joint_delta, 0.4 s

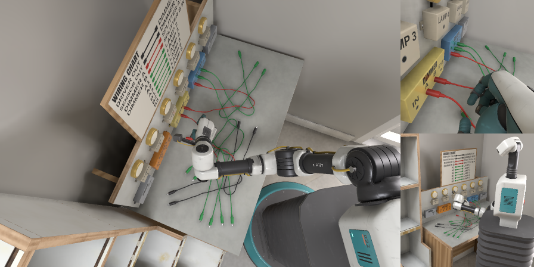R joints 15 15 82 -36 -98 125, 431 -489 871, 31 -34 -89, -58 -81 11, 10, tips 17 29 106, 17 65 108, 6 43 74, -10 40 65, -22 40 58. Torso joints 384. Base. Camera 403 -122 1985, 1 -29 -96, -99 15 -6

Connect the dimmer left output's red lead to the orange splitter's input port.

R512427458516452578500t500500500i500500500m500500500r500500500l501500501 B500500500
